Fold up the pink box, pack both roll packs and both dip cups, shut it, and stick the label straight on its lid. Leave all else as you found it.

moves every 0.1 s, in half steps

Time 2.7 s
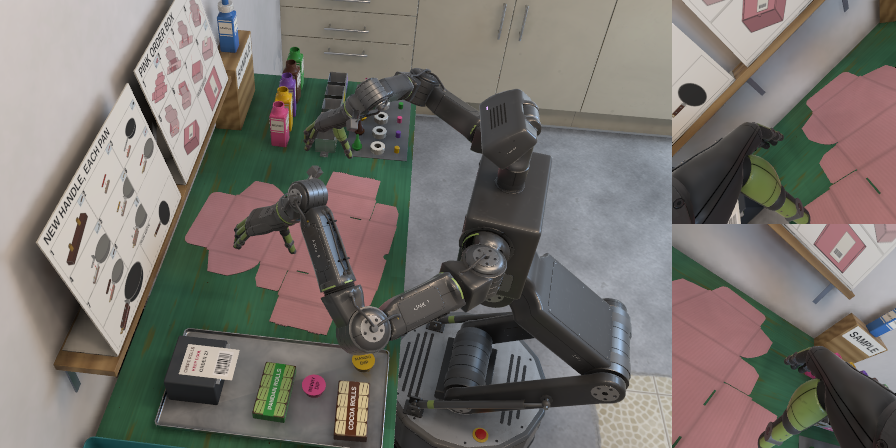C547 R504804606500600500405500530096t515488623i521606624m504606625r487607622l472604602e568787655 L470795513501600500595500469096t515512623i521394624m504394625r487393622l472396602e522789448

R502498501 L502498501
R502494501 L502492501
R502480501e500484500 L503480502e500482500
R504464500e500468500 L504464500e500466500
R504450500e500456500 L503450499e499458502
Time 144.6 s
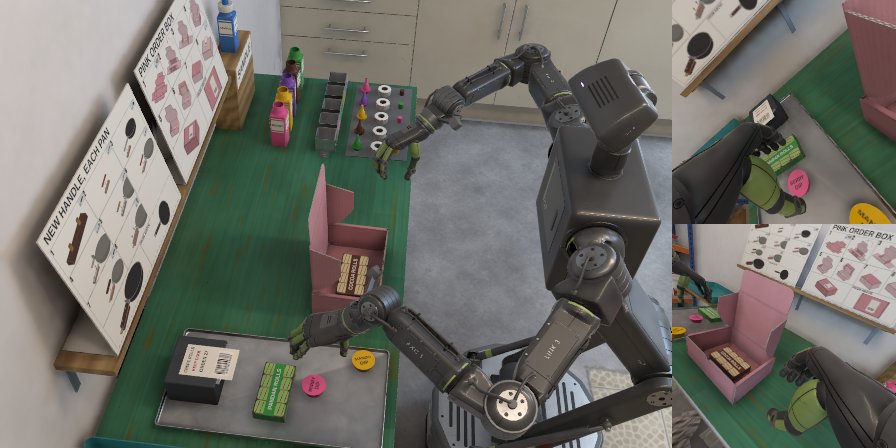C547 R547797575484591462405476482048t515515624i521578625m504579625r487579621l472581609e639760644 L498812453495600501598505483080t514501625i521406626m504406625r487405621l473408608e584777398

L402512427498498503500
L402514427
L424510444
L464504474
hold
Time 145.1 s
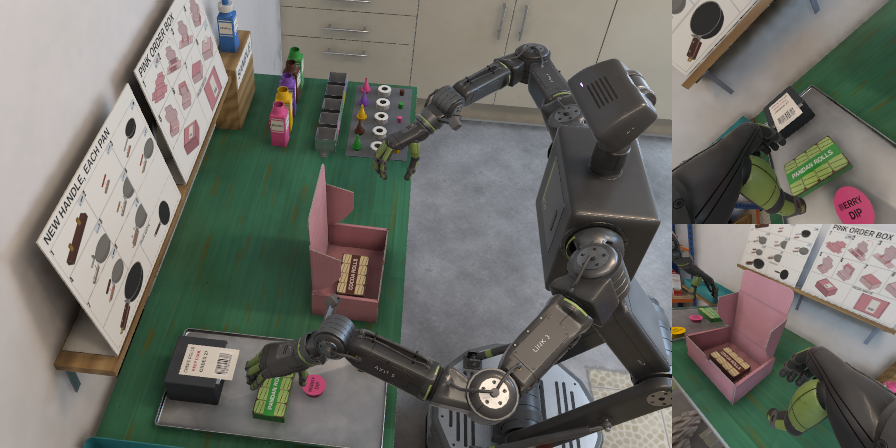C547 R546797575484591462405476482048t515515624i521578625m504579625r487579621l472581609e639760644 L480815439495600501599505484080t514501625i521406626m504406625r487405621l473408608e577777405

hold
hold
hold
hold
L501500503
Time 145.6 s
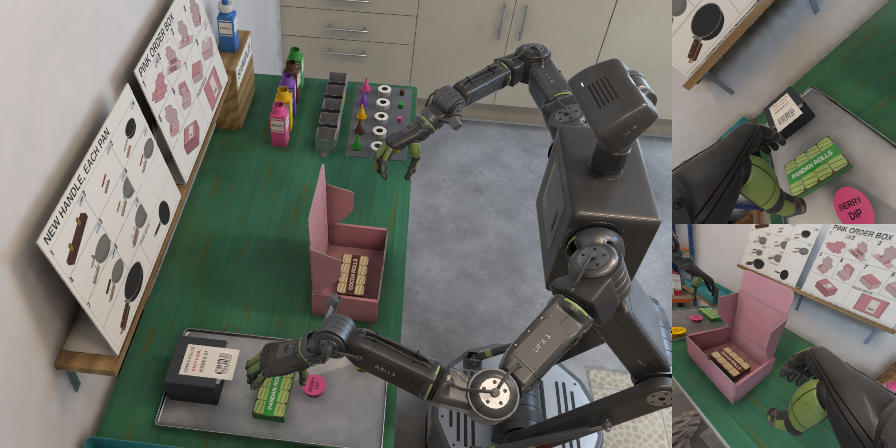C547 R547797575484591462405476482048t515515624i521578625m504579625r487579621l472581609e639760644 L480815440494600501599506484080t514501625i521406626m504406625r487405621l473408608e577777405

L501498503
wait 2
L502498501
L502502501t501504500i500496500m500496500r500496500l499494497
L495524504
L487552506
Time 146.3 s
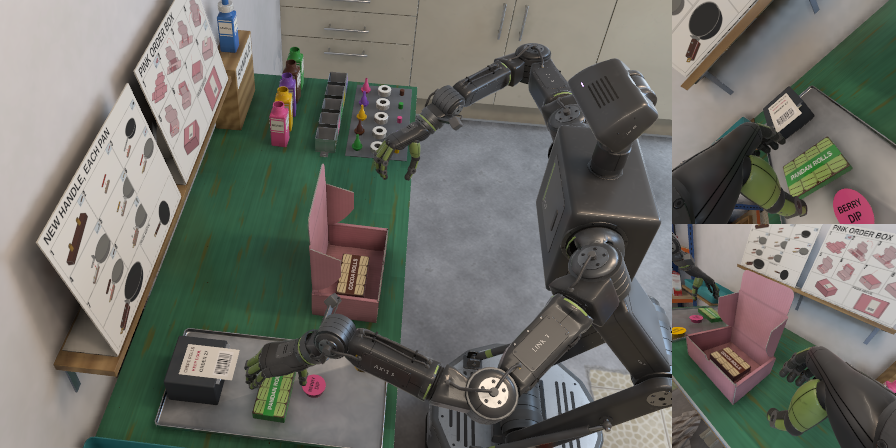C547 R547797575484591462405476482048t515515624i521578625m504579625r487579621l472581609e639760644 L479816440494600501599506484085t515503625i521403626m504404625r487403622l473407608e576778406

L482568505t500501500l499495498
L482568502e488520526
L490560501e492516519
L497546501
L503526499
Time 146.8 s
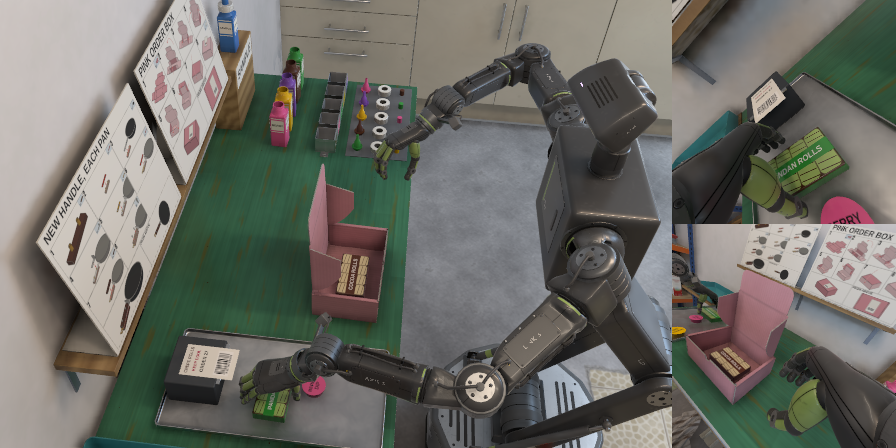C547 R547797575484591462405476482048t515515624i521578625m504579625r487579621l472581609e639760644 L475835441495600501599505484089t515505625i521402625m504402625r487401621l472401605e574783411

L503508499
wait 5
L503496499
hold
hold
hold
Lt500496500i500505500m500505500r500505500l500504502
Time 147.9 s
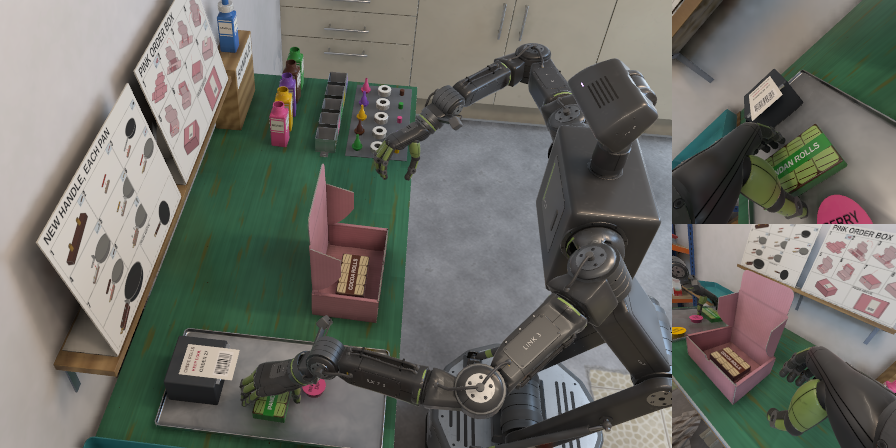C547 R547797575484591462405476482048t515515624i521578625m504579625r487579621l472581609e639760644 L475836441494600501599506484088t515505625i521402626m504402625r487401621l472401605e574784412

hold
Lt500496500i500504500m500505500r500505500l500504502
Lt500496500i500504500m500505500r500505500l500504502
Lt500496500i500504500m500505500r500505500l501504502
Lt500496500i500504500m500505500r500505500l501504501
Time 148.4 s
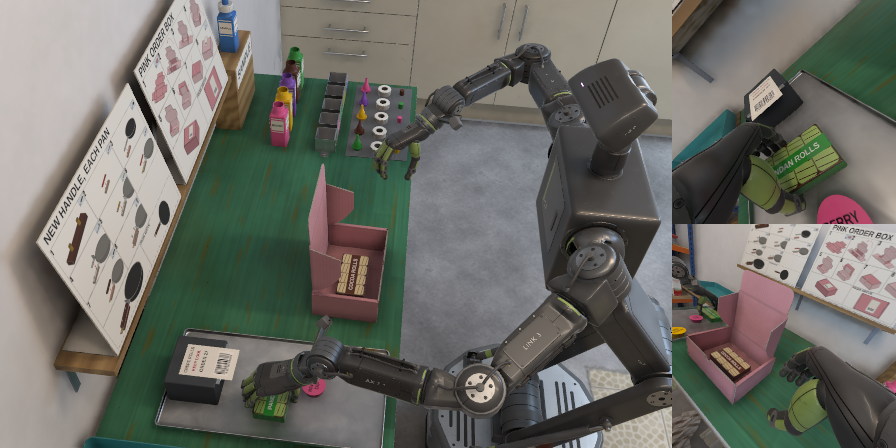C547 R547797575484591462405476482048t515515624i521578625m504579625r487579621l472581609e639760644 L475836441494600501599506484073t515498625i521410626m504410625r487410621l472408608e574784412

Lt500497500i500504500m500505500r500505500l500504501
Lt500497500i500504500m500505500r500505500l500504500
Lt500497500i500504500m500505500r500505500
Lt500501500i500504500m500499500r501500500l499499499
Li500499500r500499500
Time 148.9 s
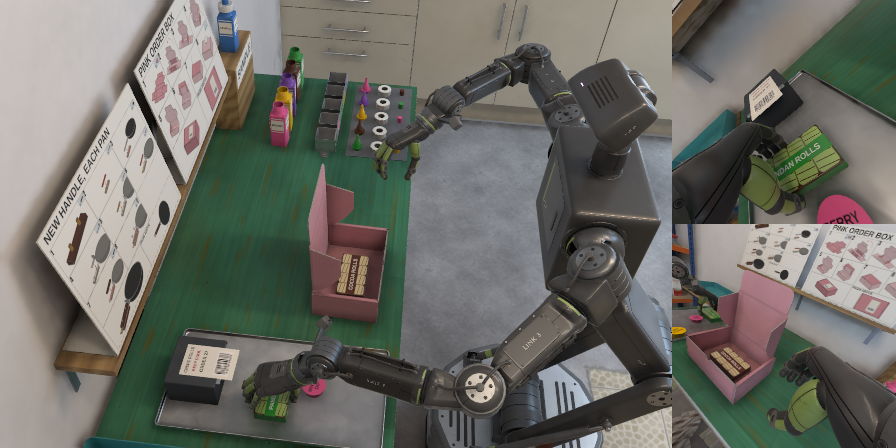C547 R547797575484591462405476482048t515515624i521578625m504579625r487579621l472581609e639760644 L475836441494600501599506484069t516497625i521414626m504414625r488414621l474417611e574784412

Lt500493500i500502500m500502500r500501500l499500498
Lt500486500i500505500m500505500
Lt500481499i500509499m500506499r500502500
Li500509500r500503500
Lt500482499i500510499m500507499l499501500
hold
Ll500501500
Lt500482499
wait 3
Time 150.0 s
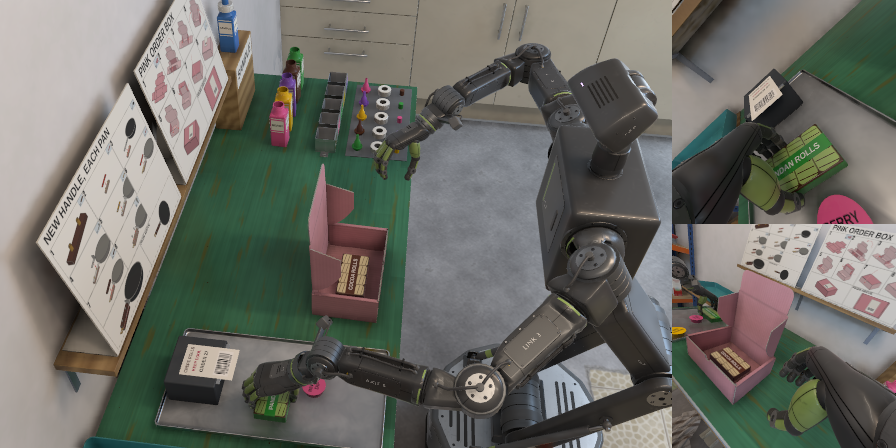C547 R547797575484591462405476482048t515515624i521578625m504579625r487579621l472581609e639760644 L475836441494600501599506484065t516495624i521415625m504415625r487415622l473419609e574784412

L506472499
L511420498
L527386506
L560394522
L587424542
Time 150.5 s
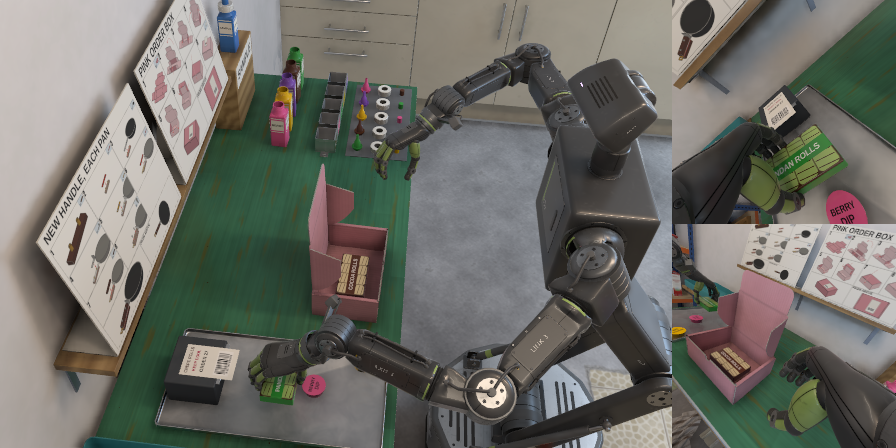C547 R547797575484591462405476482048t515515624i521578625m504579625r487579621l472581609e639760644 L482817443494600500599506484065t516495624i521415625m504415625r487415622l473419609e577778404

L603458562501500498500
L609480575e527494472
L611486579
L611486579502502497500
L611486579
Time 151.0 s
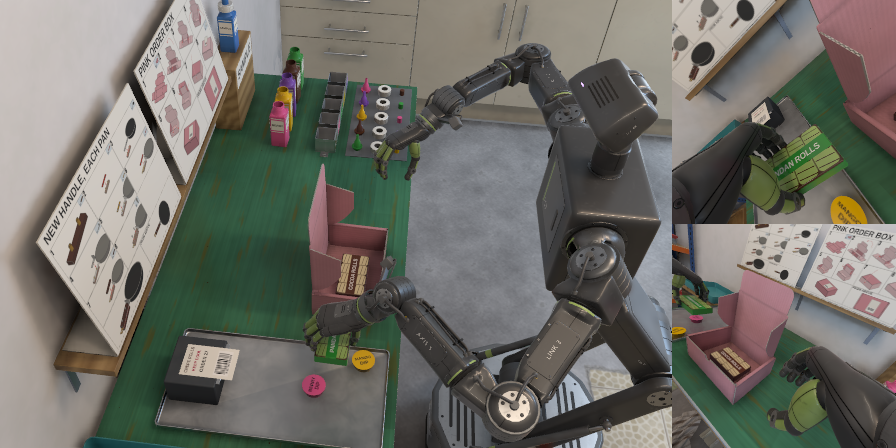C547 R547797575484591462405476482048t515515624i521578625m504579625r487579621l472581609e639760644 L510810462494600500598506484065t516495624i521415625m504415625r487415622l473419609e585777397

L605486585
L596490595
L574494607e445526567
L547496623e428528596
L524498632e426526619
